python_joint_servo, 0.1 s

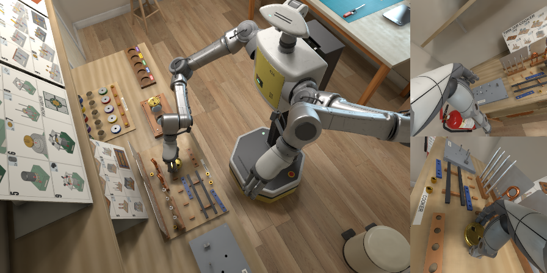R joints 61 29 -66 98 53 -57 24, 646 62 882, 0 0 -100, 56 83 0, 60, tips 12 12 134, 26 88 136, 7 89 136, -11 44 66. L joints 55 128 -26 135 105 -70 57, 426 441 1285, 0 -1 -100, -96 -27 1, 104, tips 9 10 133, 25 -112 135, 6 -113 135, -11 -113 131. Torso joints 728. Base. Camera 652 682 2061, -14 -50 -85, -91 40 -8
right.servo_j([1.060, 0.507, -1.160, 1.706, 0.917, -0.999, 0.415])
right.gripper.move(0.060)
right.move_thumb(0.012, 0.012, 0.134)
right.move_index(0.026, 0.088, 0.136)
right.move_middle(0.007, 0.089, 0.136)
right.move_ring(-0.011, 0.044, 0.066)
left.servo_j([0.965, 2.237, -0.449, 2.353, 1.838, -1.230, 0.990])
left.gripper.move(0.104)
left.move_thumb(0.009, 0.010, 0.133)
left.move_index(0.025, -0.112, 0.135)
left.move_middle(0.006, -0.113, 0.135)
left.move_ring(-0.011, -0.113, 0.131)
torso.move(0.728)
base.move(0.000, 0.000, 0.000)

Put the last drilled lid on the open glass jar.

right.servo_j([1.011, 0.502, -1.151, 1.787, 0.753, -1.098, 0.640])
right.gripper.move(0.046)
right.move_thumb(0.013, 0.017, 0.134)
right.move_index(0.026, 0.087, 0.136)
right.move_middle(0.007, 0.086, 0.135)
right.move_ring(-0.011, 0.045, 0.066)
left.move_thumb(0.008, 0.010, 0.133)
left.move_middle(0.006, -0.112, 0.135)
